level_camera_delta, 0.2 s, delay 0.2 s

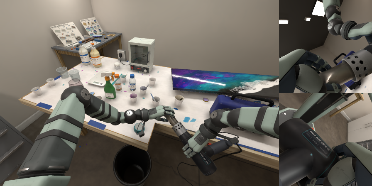R 247 549 245, 5 97 22, -79 17 -59, 59, tips 17 5 104, 19 83 106, 3 71 105, -12 67 104. L 155 472 368, 83 54 10, -54 84 -1, 31, tips 13 -12 105, 17 -55 105, 4 -56 105, -10 -56 102. Base. Head 18 40. Camera 1468, 0 65 76, 100 0 0

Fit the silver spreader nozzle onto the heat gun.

R500498500500500499485t500551482i498475502m501487498r501493499 L503502495500500500485t502473494i500513496m500508498r500503499 B500500500
